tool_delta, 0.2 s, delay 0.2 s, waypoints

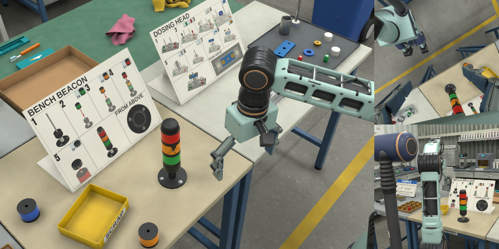R 132 771 639, 0 100 0, -86 0 -51, 138. Base. Camera 1100, 0 71 71, 100 0 0

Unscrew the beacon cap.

R500500500 B547566500
